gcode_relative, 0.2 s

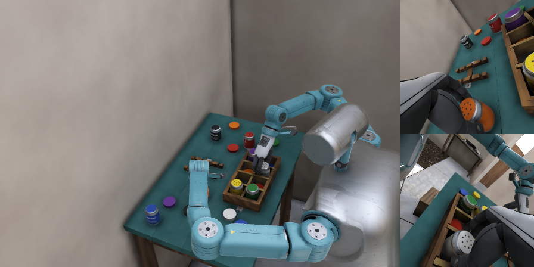R 442 -99 923, 0 1 -100, 11 99 1, 46, tips 15 15 124, 21 77 125, 4 75 125. L 604 112 910, 0 0 -100, -70 71 0, 46, tips 15 -15 125, 21 -76 126, 4 -76 126. Base. Camera -55 914 2004, 49 -61 -62, -82 -57 -8

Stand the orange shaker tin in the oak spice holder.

T1 G91 G1 X-0.3 Y0.1 Z4.4 A0.0 B0.0 C0.0 S49.1
T1 M100 (thumb) -0.1 -2.0 0.1
T1 M100 (index) 0.1 2.1 0.1
T1 M100 (middle) -0.1 2.4 0.2
T2 G91 G1 X0.0 Y0.0 Z0.0 A0.0 B0.0 C0.0 S31.4
T2 M100 (thumb) 0.0 -3.6 -0.4
T2 M100 (index) 0.1 0.3 -0.4
T2 M100 (middle) 0.0 -1.9 -0.3
